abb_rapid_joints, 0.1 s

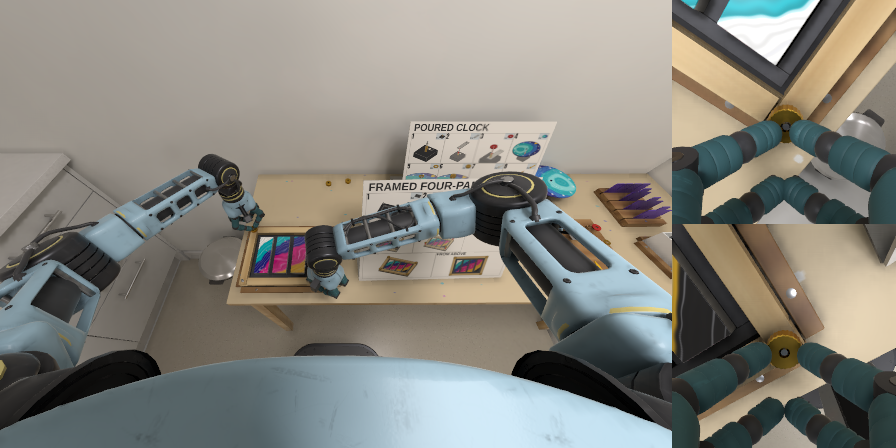R joints 74 11 -109 104 68 -73 -140, 313 25 44, 0 0 -100, -51 -86 0, 14, tips 19 -15 131, 19 16 131, -19 8 129, -19 -8 129. L joints 51 44 -64 80 -115 82 156, 513 276 45, -1 -1 -100, -57 82 0, 4, tips 19 11 128, 19 -9 128, -19 -5 127, -19 6 127. Torso joints 762. Base. Head 0 57. Camera 123 1 648, 54 0 -84, 0 -100 0
T_ROB_R: MoveAbsJ [73.8,11.2,-109.5,104.3,68.0,-73.2,-140.1], vmax, fine, tool0;
T_ROB_R: g_MoveTo 14.0;
T_ROB_R: Set_thumb [18.9,-14.7,131.0];
T_ROB_R: Set_index [18.6,15.6,130.8];
T_ROB_R: Set_middle [-18.6,7.9,129.1];
T_ROB_R: Set_ring [-18.6,-7.8,129.1];
T_ROB_L: MoveAbsJ [50.5,44.4,-64.3,79.6,-115.4,81.5,155.7], vmax, fine, tool0;
T_ROB_L: g_MoveTo 3.6;
T_ROB_L: Set_thumb [19.1,10.7,128.0];
T_ROB_L: Set_index [18.6,-9.1,127.7];
T_ROB_L: Set_middle [-18.6,-5.3,126.8];
T_ROB_L: Set_ring [-18.6,5.9,126.6];
Set_torso [761.6];
Set_base [0.0,0.0,0.0];
Set_head [0.1,57.3];

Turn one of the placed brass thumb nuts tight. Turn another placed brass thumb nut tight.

T_ROB_R: MoveAbsJ [72.6,10.9,-108.0,102.8,67.8,-74.3,-123.8], vmax, fine, tool0;
T_ROB_R: g_MoveTo 0.0;
T_ROB_R: Set_thumb [18.9,4.6,122.0];
T_ROB_R: Set_index [18.6,-12.1,116.3];
T_ROB_R: Set_middle [-18.6,-13.2,116.7];
T_ROB_R: Set_ring [-18.6,12.7,116.7];
T_ROB_L: MoveAbsJ [51.4,44.0,-65.8,79.3,-115.2,80.8,143.2], vmax, fine, tool0;
T_ROB_L: g_MoveTo 0.0;
T_ROB_L: Set_thumb [19.0,0.2,124.0];
T_ROB_L: Set_index [18.6,8.3,119.1];
T_ROB_L: Set_middle [-18.6,9.5,119.4];
T_ROB_L: Set_ring [-18.6,-8.4,119.2];
Set_base [-0.1,0.1,0.0];
Set_head [0.2,57.3];
